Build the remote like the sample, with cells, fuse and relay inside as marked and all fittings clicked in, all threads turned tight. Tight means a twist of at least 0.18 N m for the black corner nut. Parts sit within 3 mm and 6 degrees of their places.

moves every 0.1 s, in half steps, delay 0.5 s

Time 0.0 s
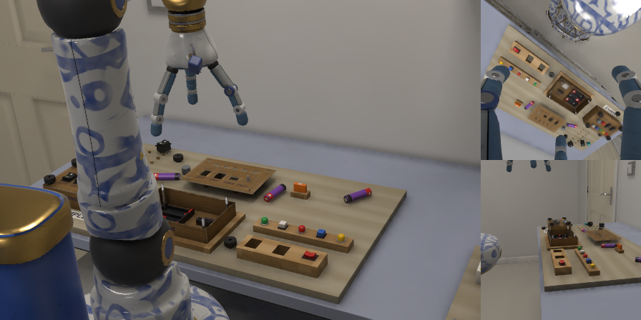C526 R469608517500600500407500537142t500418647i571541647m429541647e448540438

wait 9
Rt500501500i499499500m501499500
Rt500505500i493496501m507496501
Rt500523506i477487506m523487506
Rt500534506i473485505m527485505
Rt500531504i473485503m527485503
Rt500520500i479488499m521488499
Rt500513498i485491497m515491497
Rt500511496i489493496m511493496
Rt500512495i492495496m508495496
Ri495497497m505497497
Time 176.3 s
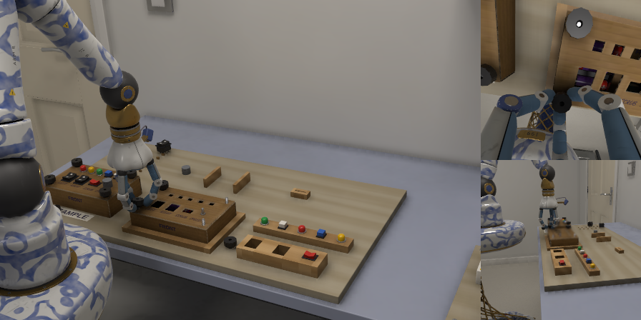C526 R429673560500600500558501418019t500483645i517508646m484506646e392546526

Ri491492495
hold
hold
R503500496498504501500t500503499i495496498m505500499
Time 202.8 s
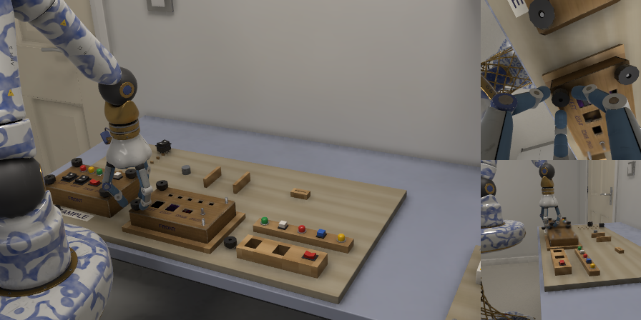C526 R429671559500600500597500525035t500475647i522513647m478513647e392545524

R500500500500392500500
R500502500500392500500
R500504500500392500500
R500506500500392500500
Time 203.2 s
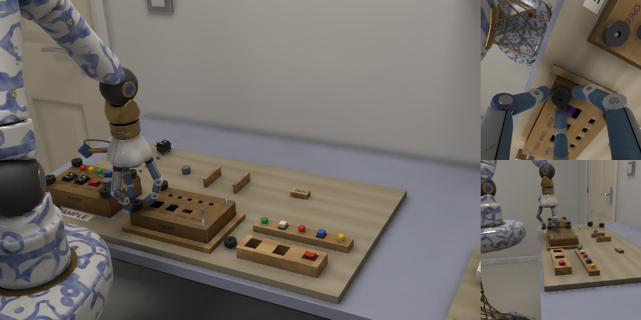C526 R430671559500600500547500588035t500475647i522513647m478513647e395544522

R500506500500400500500
R500504500500438500500
hold
hold
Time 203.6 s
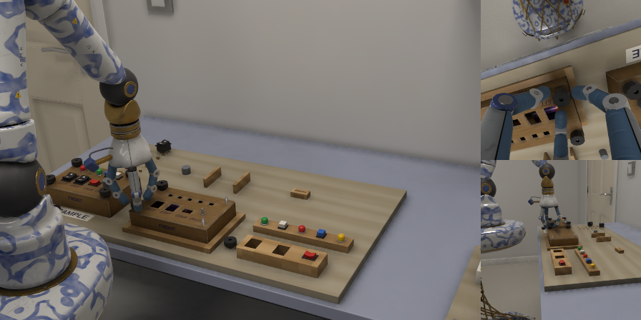C526 R430671559500600500478500598035t500475647i522513647m478513647e399544520

hold
Rt500505500i496498500m505497500
hold
Rt500505500i496498500m505497500
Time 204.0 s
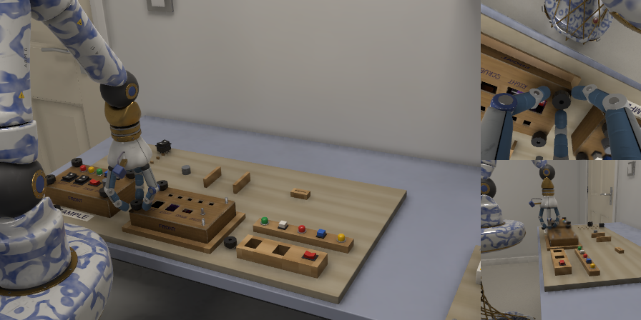C526 R430672559500600500417500556035t500475647i522513647m478513647e401544520

Rt500505500i495497500m505497500
Rt500505500m505497500
Rt500501500i495497500m503498500
Rt500506497i493496496m508495496
Rt500512493i485492491m516491490
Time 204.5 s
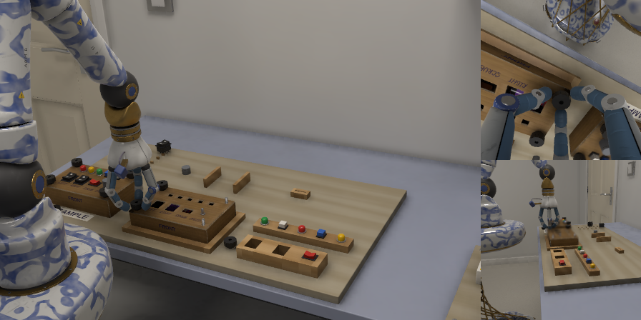C526 R429672559500600500415500553028t500479647i520511647m481511647e401544520

Rt500517491i480488487m522488486
Ri480489488m521488487
R500500500500524500500
R500500500500566500500
R498500501500596500500i480491488e483502507
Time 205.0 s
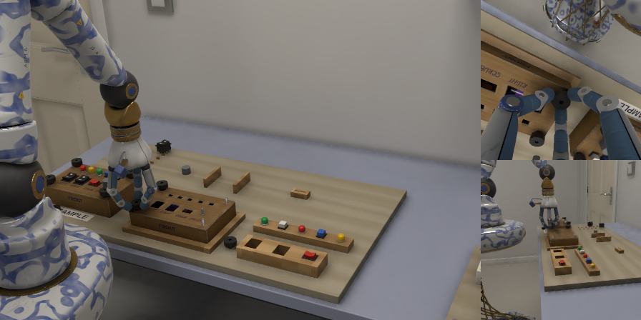C526 R429672559500600500415500553021t500482647i516509647m484509648e401544520

R500500500500606500500
R500500500500608500500
R500500500500608500500
R500500500500608500500
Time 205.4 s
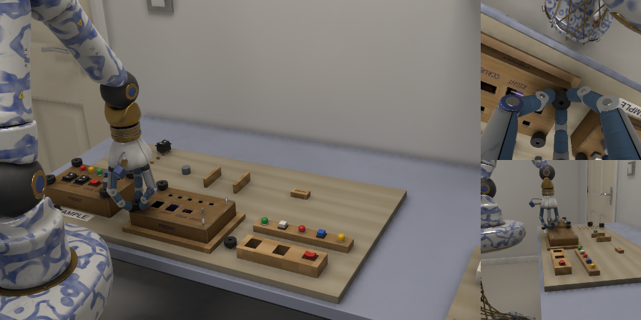C526 R429673559500600500419500559018t500483646i516508646m485509647e401544520

R500500500500608500500m519487488e482502512
R500500500500606500500
R500500500500606500500
R500500500500608500500i480492489m519487487
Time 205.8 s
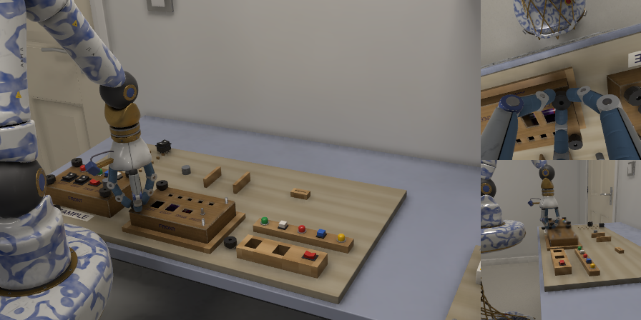C526 R429673559500600500483500599018t500483646i516508646m485509647e398545522

R500500500500608500500
R502500499500582500500e480506513
R502500499500540500500
hold
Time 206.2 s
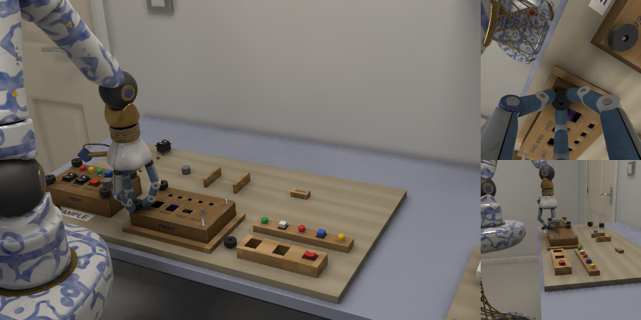C526 R429673559500600500560500580018t500483646i516508646m485509647e394545524

hold
R500500500500542500500
R500500500500578500500
R502498499500556500500
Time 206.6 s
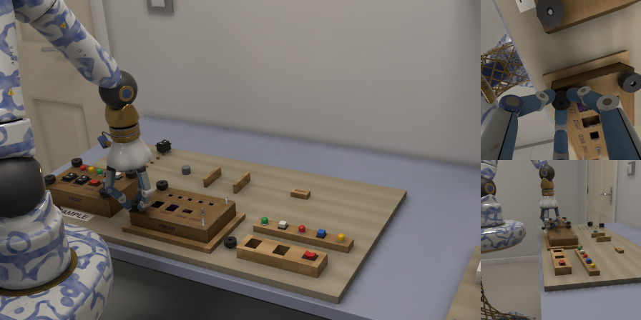C526 R429673559500600500598500518018t500483646i516508646m485509646e390546527

R501498497500520500500
Ri479493489m519486488
hold
R502500499500506500500
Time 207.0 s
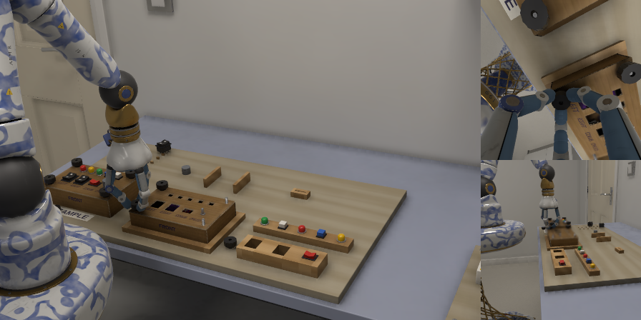C526 R429673559500600500600500509018t500483646i516508646m485509646e389547528

R501500497500542500500
R501500497500572500500e474510519
R499500498500554500500
R499500498500520500500
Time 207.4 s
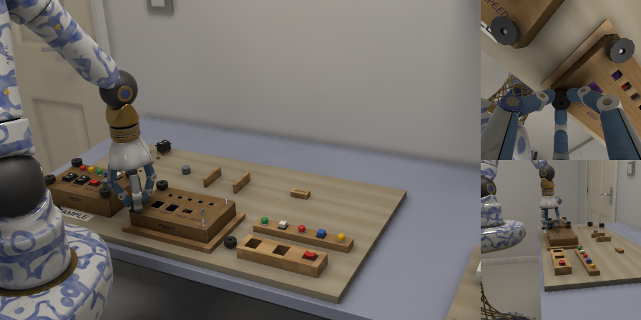C526 R429673559500600500597500475018t500483646i516508646m485509646e387547529

hold
hold
R501500497500542500500
R501500497500576500500i480492489m520488487
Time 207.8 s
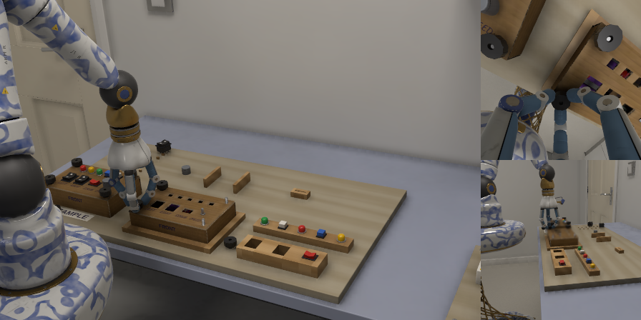C526 R429673559500600500586500448018t500483646i515509646m484508646e384549531

R499498498500556500500
hold
R501500497500504500500
hold
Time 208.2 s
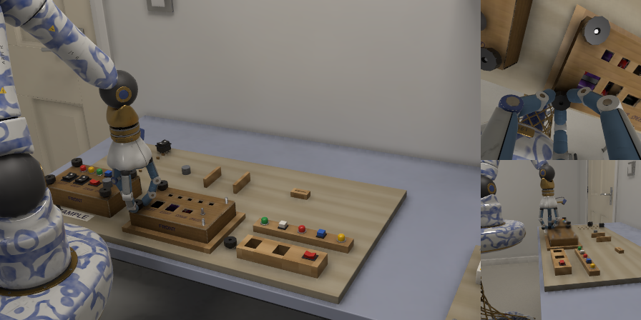C526 R429673560500600500580500440018t500483646i515509646m484508646e383549532

hold
R499500498498542501500
R499500498498576501500
R499498498500556500500
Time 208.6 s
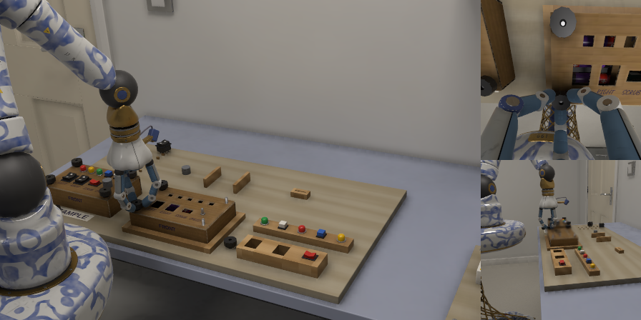C526 R429673560500600501553500415018t500483646i515509646m484508646e380551534

hold
hold
R499500498500500500500
hold
